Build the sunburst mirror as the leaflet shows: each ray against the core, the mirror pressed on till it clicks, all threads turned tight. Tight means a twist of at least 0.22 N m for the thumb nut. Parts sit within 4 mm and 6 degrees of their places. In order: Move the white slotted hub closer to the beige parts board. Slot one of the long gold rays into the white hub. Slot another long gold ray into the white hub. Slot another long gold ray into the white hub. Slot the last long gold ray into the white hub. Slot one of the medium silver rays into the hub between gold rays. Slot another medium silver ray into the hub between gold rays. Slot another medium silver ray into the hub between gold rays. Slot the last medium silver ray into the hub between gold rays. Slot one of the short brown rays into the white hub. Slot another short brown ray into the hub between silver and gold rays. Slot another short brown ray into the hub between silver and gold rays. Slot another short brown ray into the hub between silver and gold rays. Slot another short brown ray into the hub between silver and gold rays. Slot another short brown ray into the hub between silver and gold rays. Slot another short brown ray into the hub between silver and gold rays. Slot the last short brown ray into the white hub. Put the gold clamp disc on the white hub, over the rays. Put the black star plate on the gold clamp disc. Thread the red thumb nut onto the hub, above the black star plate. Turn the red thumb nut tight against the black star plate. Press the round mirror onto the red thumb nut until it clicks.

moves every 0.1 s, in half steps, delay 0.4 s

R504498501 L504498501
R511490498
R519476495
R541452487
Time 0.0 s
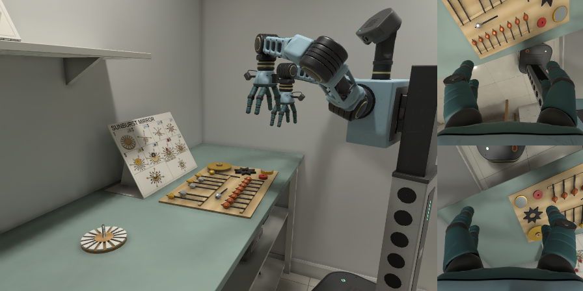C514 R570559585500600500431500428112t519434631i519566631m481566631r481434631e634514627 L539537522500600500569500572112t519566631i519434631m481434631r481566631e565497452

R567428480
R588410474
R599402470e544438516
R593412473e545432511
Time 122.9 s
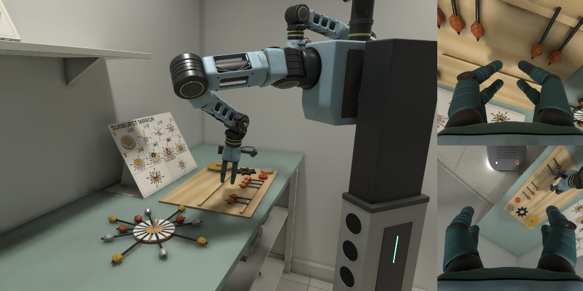C514 R568510547500600500407501464112t519434631i519566631m481566631r481434631e638473573 L510601521490598517486516402024t519520631i519480631m481480631r481520631e478509456

hold
hold
hold
L502516502
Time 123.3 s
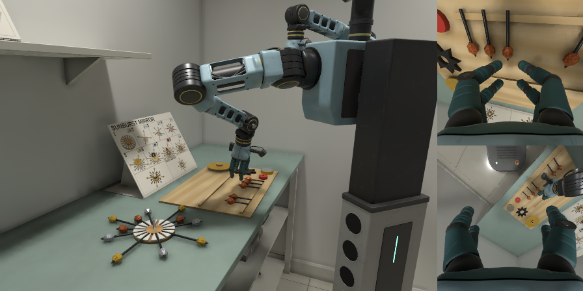C514 R568509547500600500407500464112t519434631i519566631m481566631r481434631e638473573 L518602533492597524465520408024t519520631i519480631m481480631r481520631e478514469

L501532504e502508523
L500546508
L502548509
L503540507
L505530505
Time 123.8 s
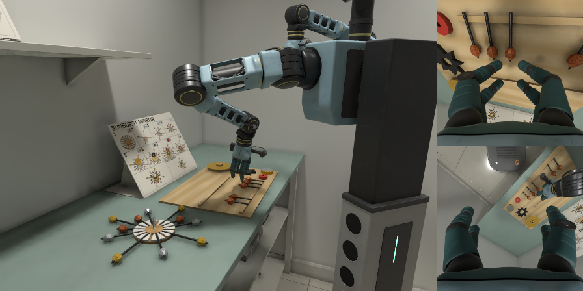C514 R568509547500600500407500464112t519434631i519566631m481566631r481434631e638473573 L519603534492597525464521409024t519520631i519480631m481480631r481520631e478515470

L504518503
L504510501t500495500i500505500m500505500r500495500
L502506498
L502504498t500495500i500505500m500505500r500495500
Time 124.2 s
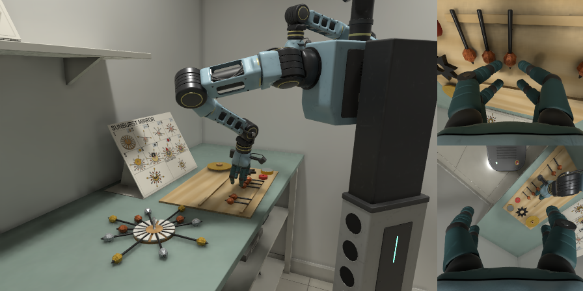C514 R568510547500600500407500464112t519434631i519566631m481566631r481434631e638473573 L519610535492597525465520409024t519520631i519480631m481480631r481520631e478517474

Lt500499500i500502500m500502500
Lt500495498i500509497m500507498r500494498
Lt500490496i500517493m500513494r500487494
Lt500487494i500522490m500517492r500483492
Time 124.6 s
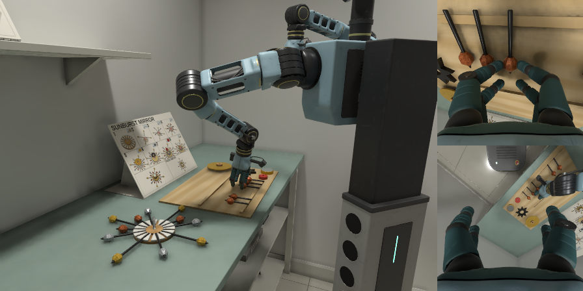C514 R568509547500600500407500464112t519434631i519566631m481566631r481434631e638473573 L519613536492597525465521409019t519517631i519482631m481483631r481517631e479518476

Lr500487494
Lt500487495i500522491
L502498500
L502486500
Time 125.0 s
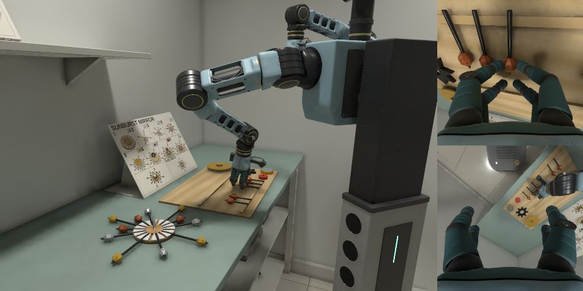C514 R568510547500600500407500464112t519434631i519566631m481566631r481434631e638473573 L519613535492597525465521409018t519516631i519482631m481490629r481510629e479518476

L502470498500498500500
L498450491500492500500
L490438480500484500500
L474440454498464502500
L455452424496442501500
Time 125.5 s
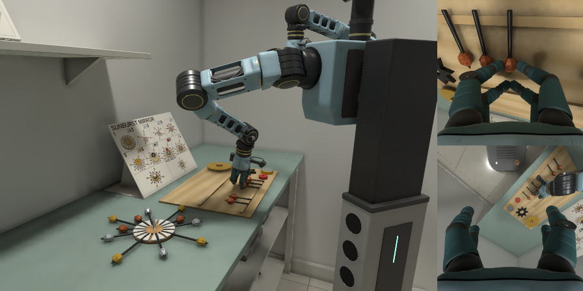C514 R568510547500600500407500464112t519434631i519566631m481566631r481434631e638473573 L519613536492597525465520409017t519516630i519483631m481494627r481506627e479518476

L435468390494414501500
L422482365492394500500
L413492345490382500500
L411498337490376498500
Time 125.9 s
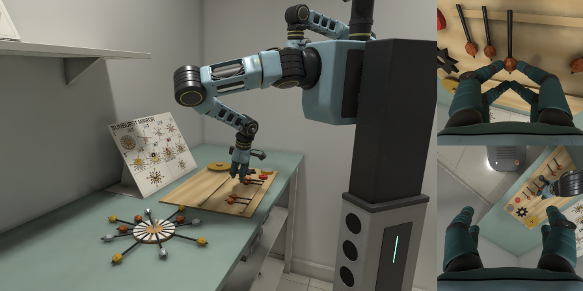C514 R568510547500600500407500464112t519434631i519566631m481566631r481434631e638473573 L518604533490597524471520406017t519516630i519483631m481494627r481506627e478515470

L412500331489372496500e548444375
L415500327491372496500e562440375
L419498326491370494500e573442382
L424498323493372493500e584446392
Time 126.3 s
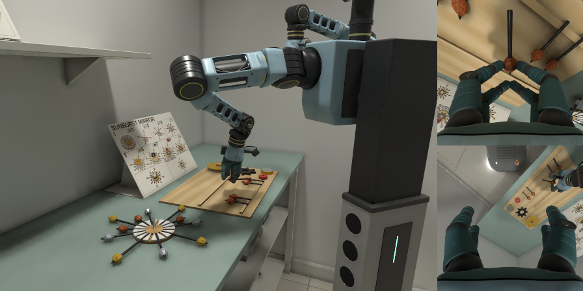C514 R568509547500600500407500464112t519434631i519566631m481566631r481434631e638473573 L506600514481597513520517404017t519516630i519483631m481494627r481506627e479508453

L428502321496372491500e585452408
L432510320496372491500e580460422
L435516319498372491500e570474440
L438522321500374492500e558488454
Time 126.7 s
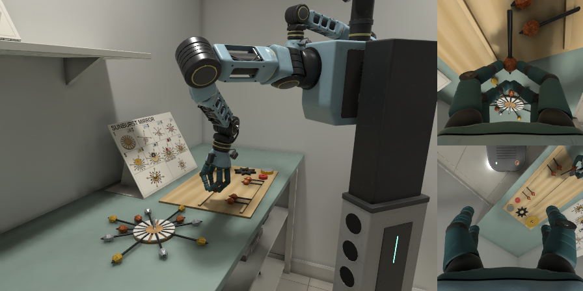C514 R568509547500600500407500464112t519434631i519566631m481566631r481434631e638473573 L492601488481598494577511438017t519516630i519483631m481494627r481506627e488499433

L445526331501384492500e548500462
L454526347501396494500e533510474
L466522380503420496500e522518482
L477518416500444498500e512520488
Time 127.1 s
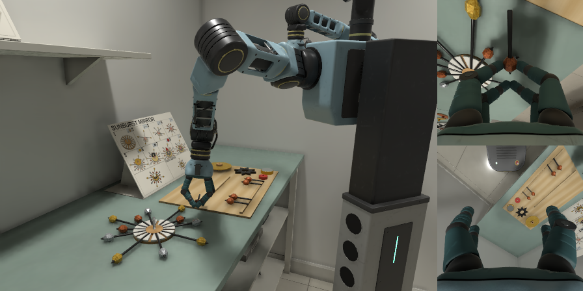C514 R568509547500600500407500464112t519434631i519566631m481566631r481434631e638473573 L481602460495599483600505502017t519516630i519483631m481494627r481506627e501492419

L489510453500468500500e507512493
hold
L501500492
hold
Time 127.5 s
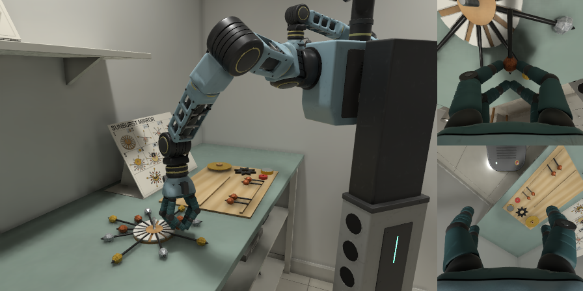C514 R568510547500600500407500464112t519434631i519566631m481566631r481434631e638473573 L473606435509599486582501558017t519516630i519483631m481494627r481506627e507492414

hold
hold
L504512501496500497500
L506524503495500493500
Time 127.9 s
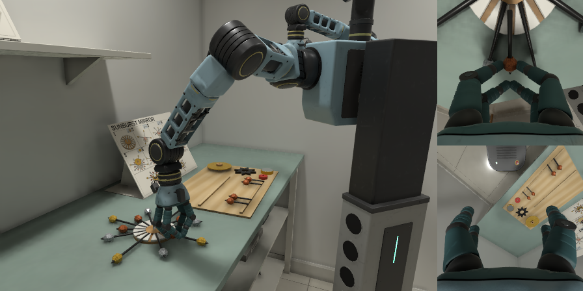C514 R568510547500600500407500464112t519434631i519566631m481566631r481434631e638473573 L472608429511599487573500569017t519516630i519483631m481494627r481506627e508494413

L505530505
L503530505497502495500
L499524504
L500518502
L499510504
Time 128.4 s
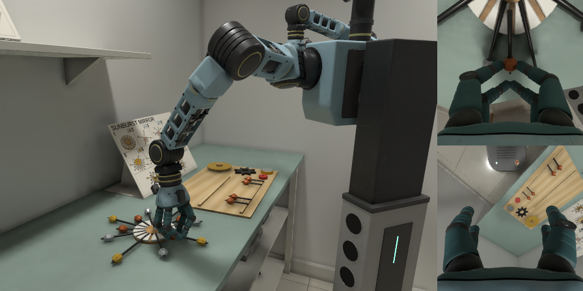C514 R569509547500600500407500464112t519434631i519566631m481566631r481434631e638473573 L472609429512598486573500569017t519516630i519483631m481494627r481506627e507495414

L499506504
hold
L497502504t500490497i500517493m500507497r500493497
Lt500497499i500506498m500502499r500498499
